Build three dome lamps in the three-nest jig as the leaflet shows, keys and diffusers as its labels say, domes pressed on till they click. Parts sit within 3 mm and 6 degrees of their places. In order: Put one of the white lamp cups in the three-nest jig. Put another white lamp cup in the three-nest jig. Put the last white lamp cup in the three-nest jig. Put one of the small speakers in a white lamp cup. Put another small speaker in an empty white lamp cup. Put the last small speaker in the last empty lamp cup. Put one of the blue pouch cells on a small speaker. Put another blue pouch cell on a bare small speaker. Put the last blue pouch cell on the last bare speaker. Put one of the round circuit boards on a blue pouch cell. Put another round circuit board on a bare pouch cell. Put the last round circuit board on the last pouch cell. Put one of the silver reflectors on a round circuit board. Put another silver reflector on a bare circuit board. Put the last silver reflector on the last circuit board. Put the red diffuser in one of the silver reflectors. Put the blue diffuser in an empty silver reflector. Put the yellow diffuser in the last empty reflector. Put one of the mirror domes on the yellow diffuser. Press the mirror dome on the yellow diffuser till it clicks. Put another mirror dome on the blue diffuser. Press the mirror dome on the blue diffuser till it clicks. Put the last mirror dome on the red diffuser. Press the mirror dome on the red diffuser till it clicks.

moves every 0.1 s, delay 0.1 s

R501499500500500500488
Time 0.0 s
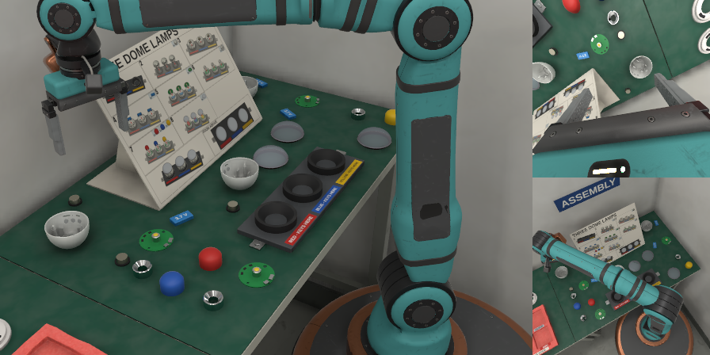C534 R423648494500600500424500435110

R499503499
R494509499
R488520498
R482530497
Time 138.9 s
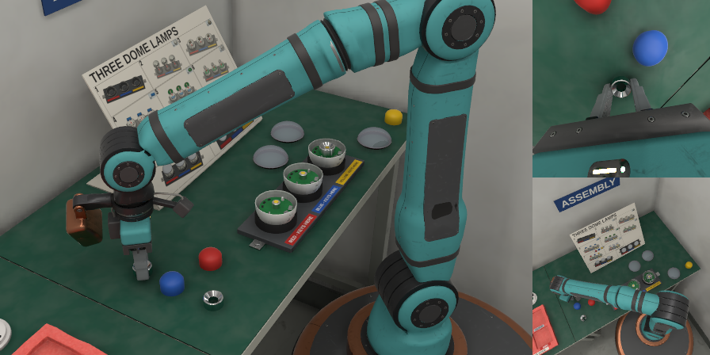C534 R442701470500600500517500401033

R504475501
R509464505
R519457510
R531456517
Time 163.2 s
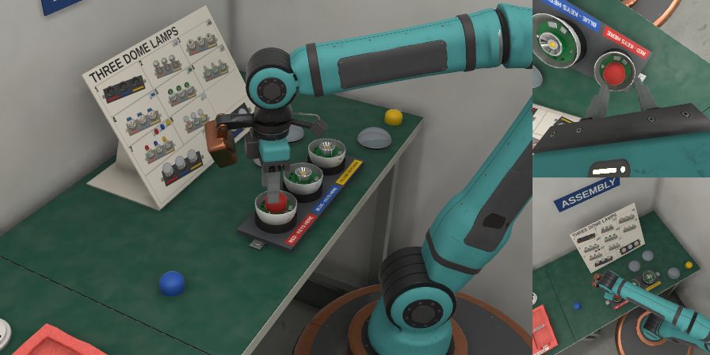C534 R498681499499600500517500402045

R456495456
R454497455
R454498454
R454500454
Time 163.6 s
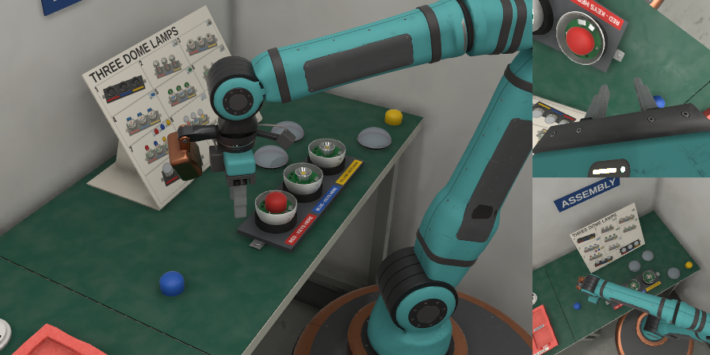C534 R480679483500600500517500402045

R454503455500501500500
R457507458
R462510462
R470513469
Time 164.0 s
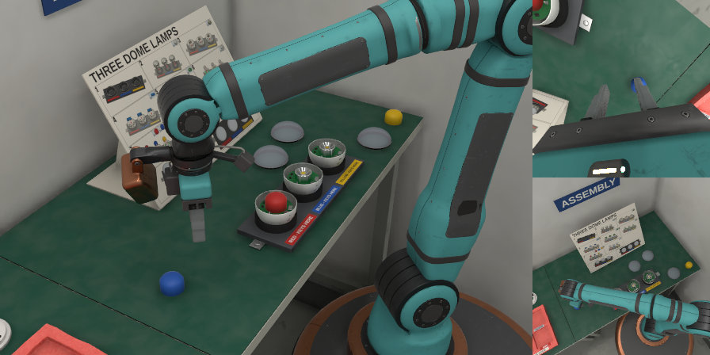C534 R464680468500600501517501401045

R479514478
R488513488
R496511495
R500508499
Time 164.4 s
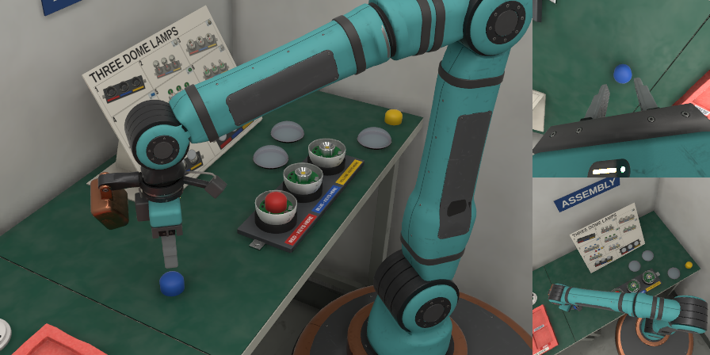C534 R456685460500600501517501401045

hold
hold
R501499500
hold
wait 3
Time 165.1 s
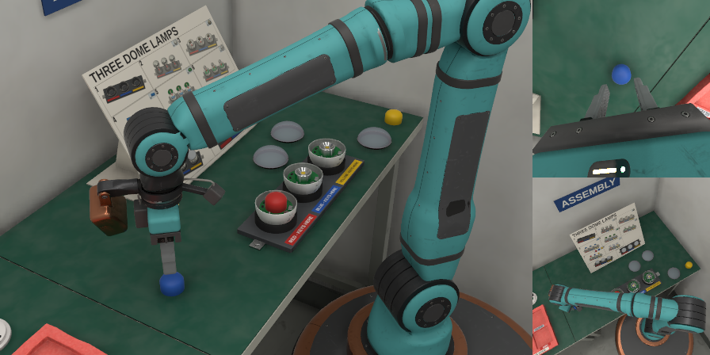C534 R456687460500600500517500401045

R502499500
hold
R502498500
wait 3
R501508500499500500513
R501517500
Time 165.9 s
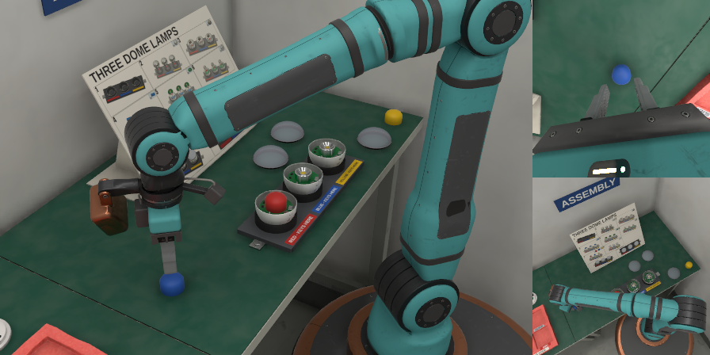C534 R456687460500600500517500401045

R501528500
R501532500
R501528500
R502521500
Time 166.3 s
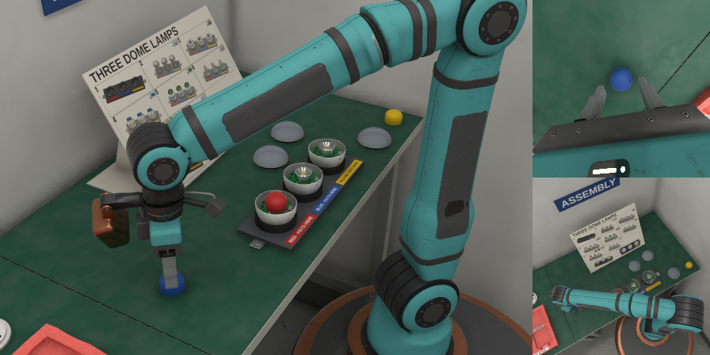C534 R456697460500600500517500401058

R502510500
hold
hold
hold
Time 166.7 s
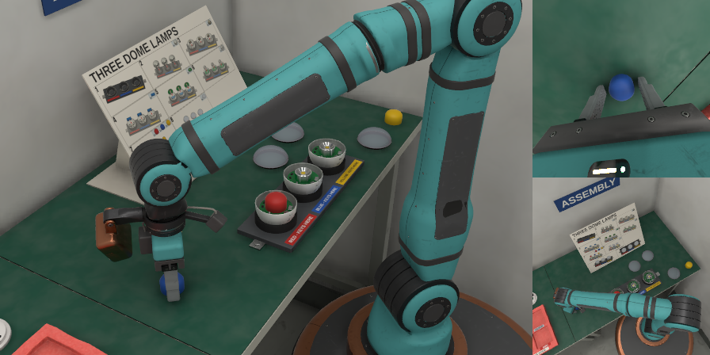C534 R456701460500600500517500401058

R501498500500500500478
hold
R501499500
hold
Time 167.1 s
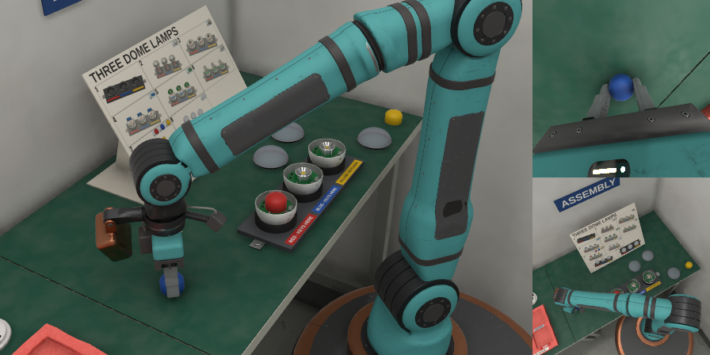C534 R456701460500600500517499401040

R501495500
R501488500500500500495
R504477503
R508466507
R515460516
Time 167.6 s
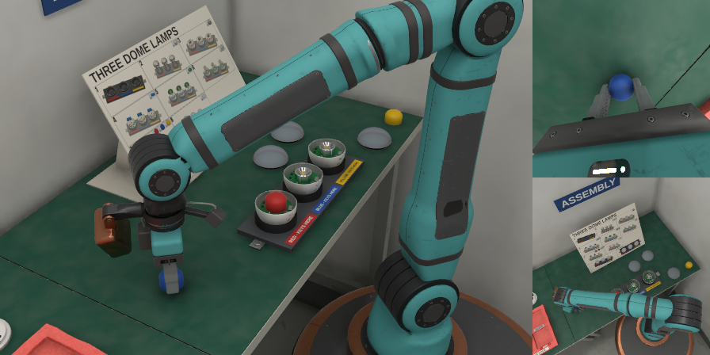C534 R456698460500600500517499401040

R524458526
R532463536
R537468542501500500500
R540476545
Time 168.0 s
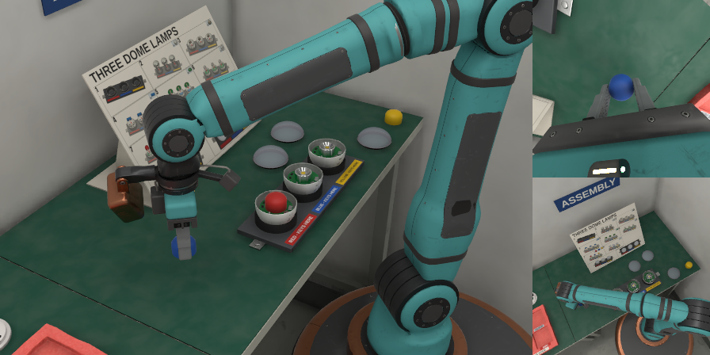C534 R463684468500600499517499401040

R541482546
R542487547
R543492548
R543495549
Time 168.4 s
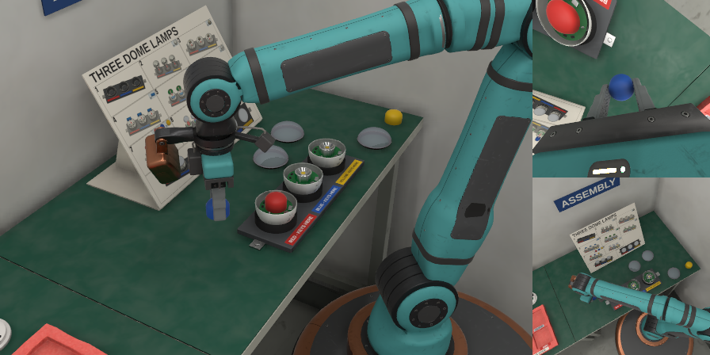C534 R479677487500600499517499401040

R543498549
R543499549
R543501548
R543502548
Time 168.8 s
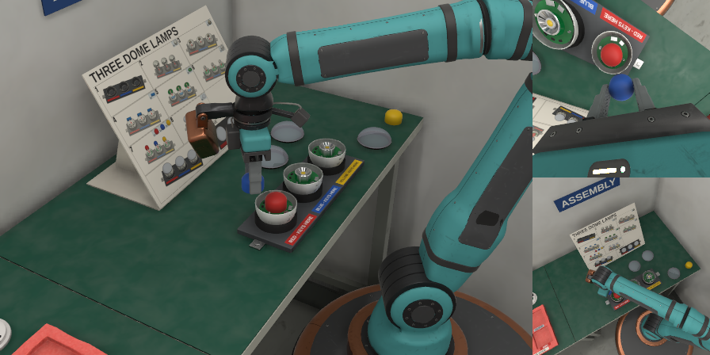C534 R493676502500600499517499401040

R542504548
R539505545
R534506540501501500500
R527508531
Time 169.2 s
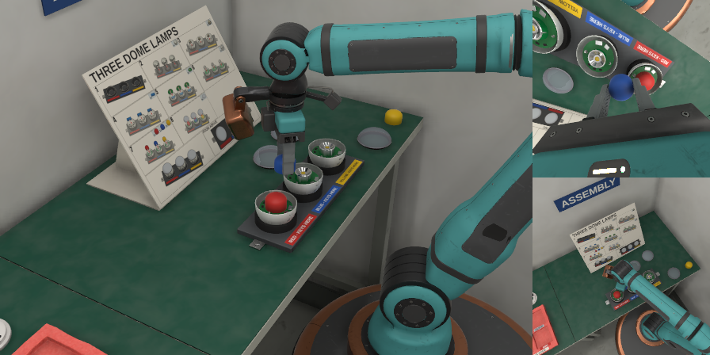C534 R510677520500600499517499401040

R519510522
R510511513
R504511506
R501508502
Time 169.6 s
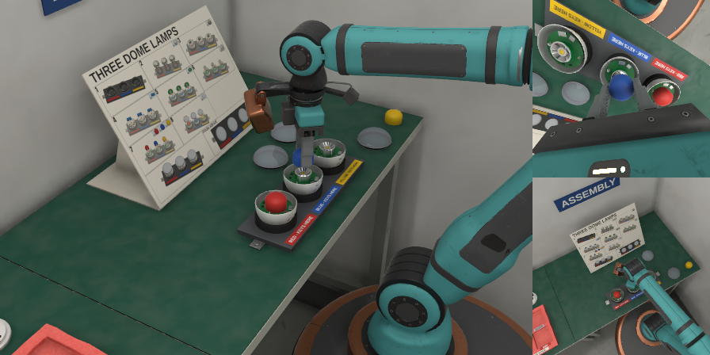C534 R516681527500600500516500401040

hold
hold
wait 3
R499500499
hold
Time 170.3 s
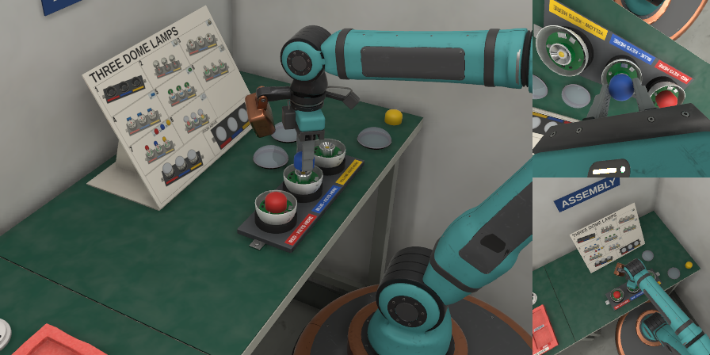C534 R516682528500600500516500401040

R499500499
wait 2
R499506500
R499513499
R500517499
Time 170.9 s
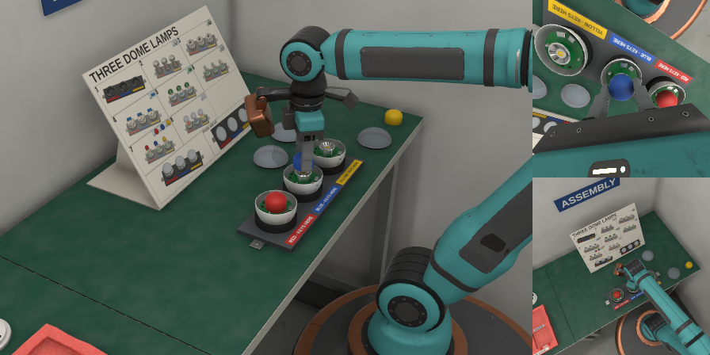C534 R516683528500600500516500401040

R500516499
R500512500
R500509500
R500505500
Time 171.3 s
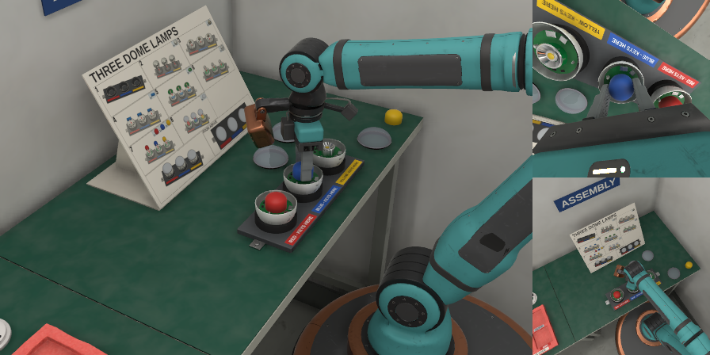C534 R516689528500600500516500401040

hold
hold
R500500499500500499510
R500500499500500499505
hold
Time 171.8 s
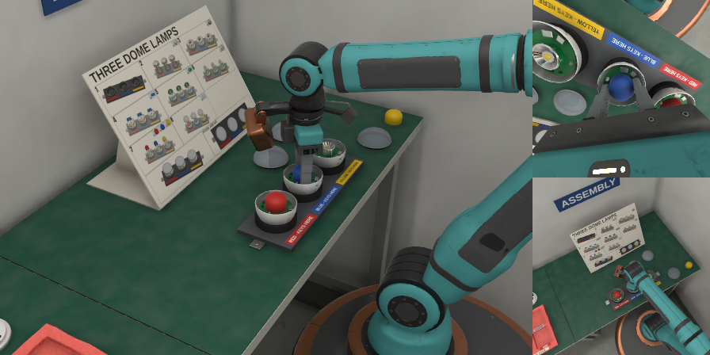C534 R516690528500600500516500401040

hold
hold
R500500500
R500496500
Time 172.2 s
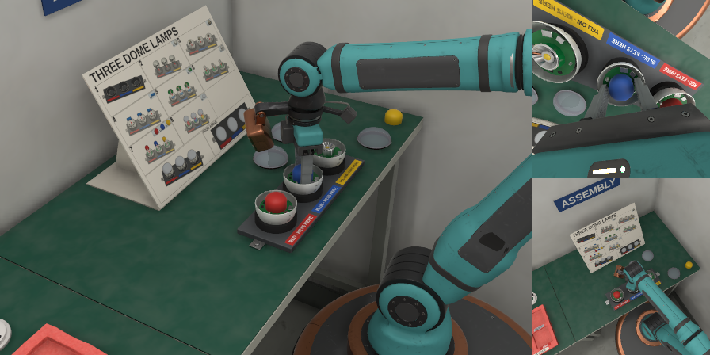C534 R516690527501600500516500401045

R500488500
R500481500
R501478501
R506481507
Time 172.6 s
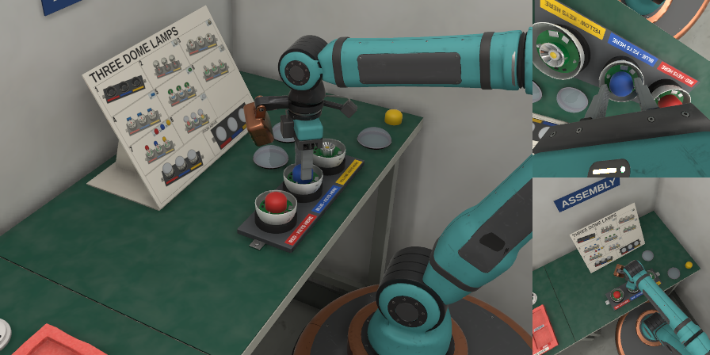C534 R516685528501600500516500401045

R512485515
R520489526
R526491534
R530493540501500499500
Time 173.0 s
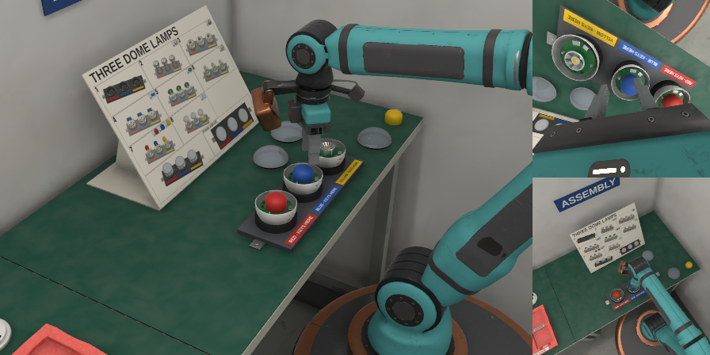C534 R522681535500600499516499401045

R532495542
R533496543501499498500
R534497544
R535497545501500498500
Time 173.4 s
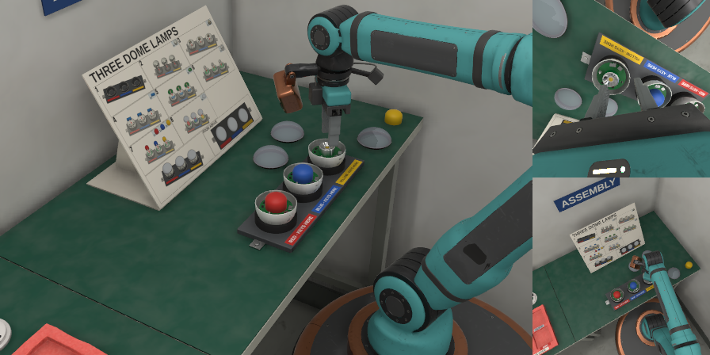C534 R533679550501600500516499401045

R536498546501500498500
R537498548501500497500
R538499550
R539500551
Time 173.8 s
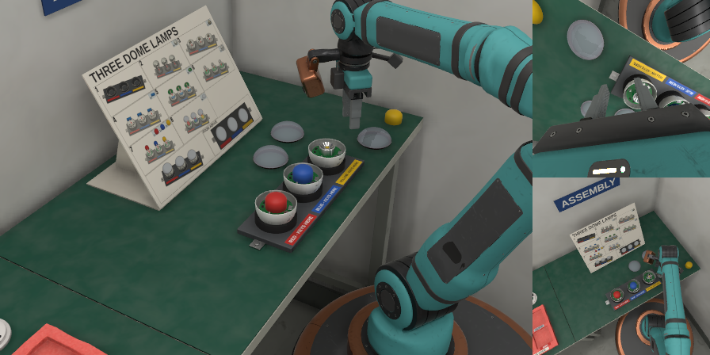C534 R546678567503600500516499401045

R540501552501500498500
R541501552
R541503553501500497500
R540505552
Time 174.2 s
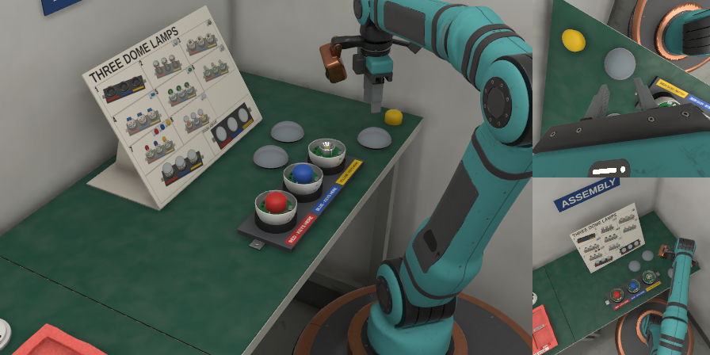C534 R559679582504600500516499401045

R538508549
R534510544501500498500
R528511535
R520512525
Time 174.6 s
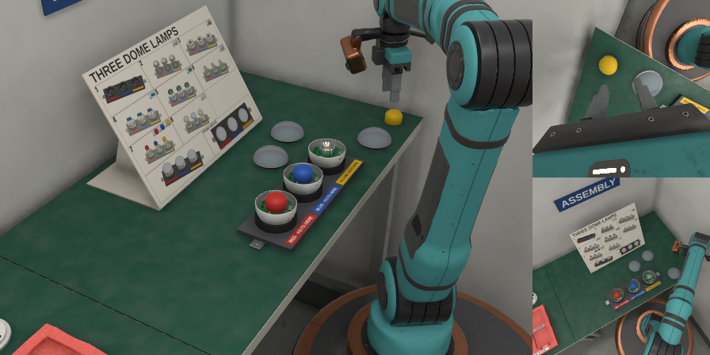C534 R573682601506600500516499401045

R512512515
R506511506
R502508501
hold
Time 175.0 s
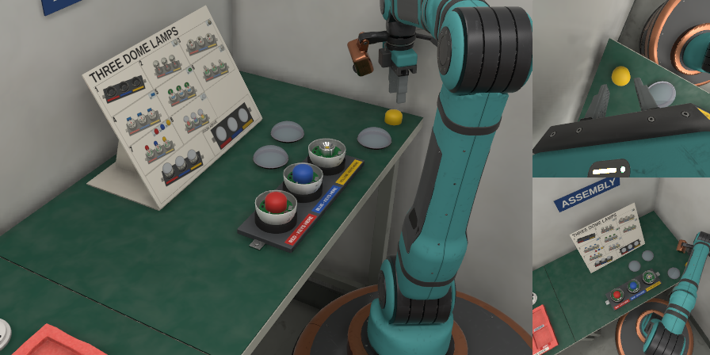C534 R576687605506600501516499401045

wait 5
R501499499
hold
hold
R500507499501499499513
R499517500
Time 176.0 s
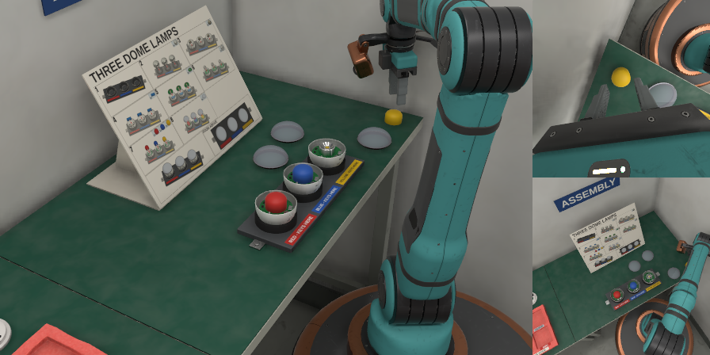C534 R576687605507600501516500401045

R499528500
R499533500
R500529500
R500521499
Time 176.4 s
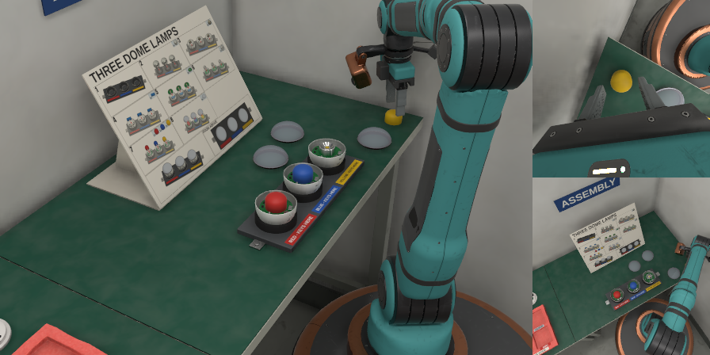C534 R576695605507600501517500401058

hold
R500503499
hold
hold
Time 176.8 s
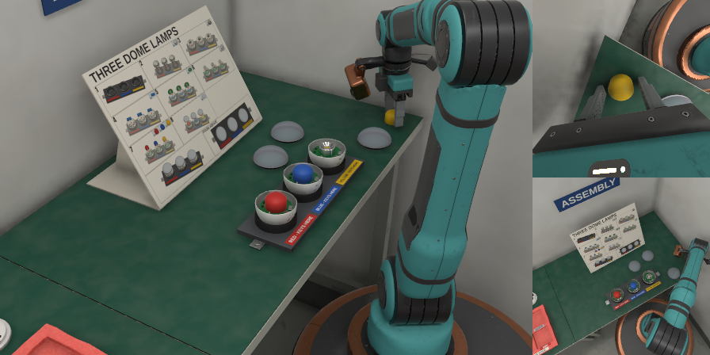C534 R576701605507600502517500401058

R500499499500500500478
hold
hold
hold
R501494499
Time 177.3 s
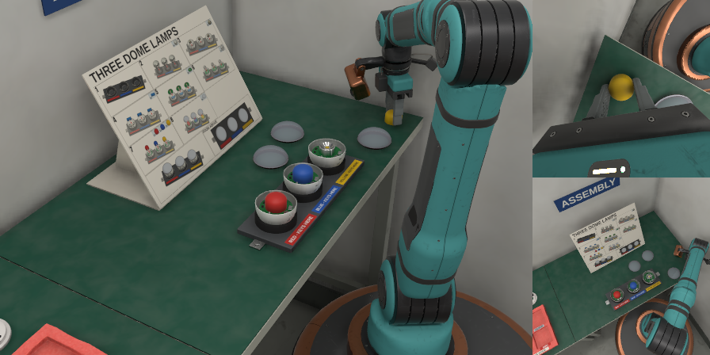C534 R576701605507600501517500401041

R500487499500500500494
R498475496
R494464492
R487457483
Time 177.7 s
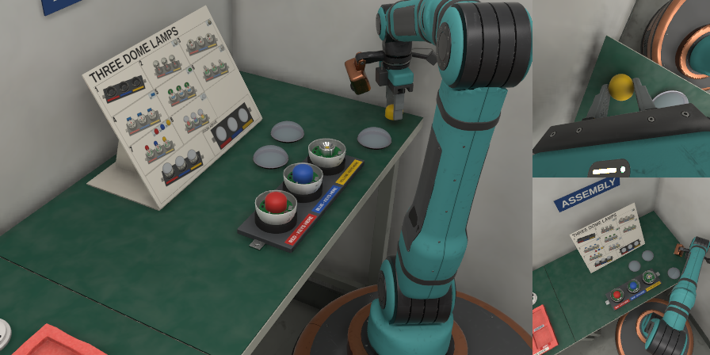C534 R575694604508600501517500401041

R478455473
R470460462
R464467456
R461476452
